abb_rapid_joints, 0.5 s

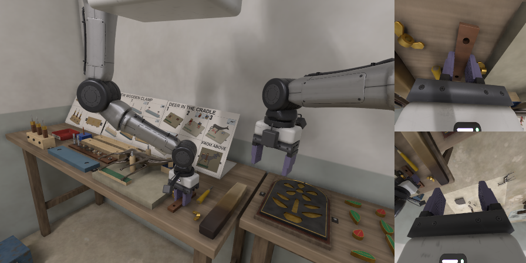R joints -34 52 -34 136 14 -78 68, 108 -264 240, 0 0 -100, -21 -98 0, 70. L joints -8 9 -65 76 -4 -65 63, 112 3 17, 0 0 -100, 7 100 0, 25. Torso joints 650. Base. Camera -399 -341 467, 82 48 -31, 52 -85 6
T_ROB_R: MoveAbsJ [-33.6,52.0,-34.4,135.9,13.7,-77.9,67.5], vmax, fine, tool0;
T_ROB_R: g_MoveTo 70.0;
T_ROB_L: MoveAbsJ [-7.9,8.5,-64.6,76.1,-3.6,-65.2,62.5], vmax, fine, tool0;
T_ROB_L: g_MoveTo 24.8;
Set_torso [650.2];
Set_base [0.0,0.0,0.0];

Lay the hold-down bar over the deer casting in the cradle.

T_ROB_R: MoveAbsJ [-33.5,51.8,-34.4,135.8,13.7,-77.9,67.5], vmax, fine, tool0;
T_ROB_L: MoveAbsJ [-10.0,19.1,-63.4,97.2,-1.0,-75.8,62.2], vmax, fine, tool0;
T_ROB_L: g_MoveTo 0.0;
